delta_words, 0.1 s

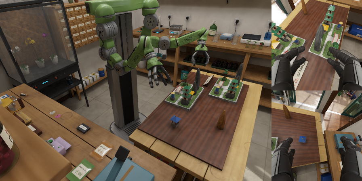R 119 493 812, 31 71 -63, -62 -36 -70, 126, tips 18 -74 147, 18 74 147, -18 74 147, -18 -74 147. L 473 582 1226, -16 77 -62, -97 1 26, 64, tips 19 40 147, 18 -40 147, -18 -40 147, -18 40 147. Base. Camera 793, -3 55 84, 100 5 0

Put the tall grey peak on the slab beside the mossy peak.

R right 0 tipaway 0t500500500i500500500m500500500r500500500 L left 1 away 2 ccw 1 close 1t500499500i500499500m500500500r500500500 B500500500
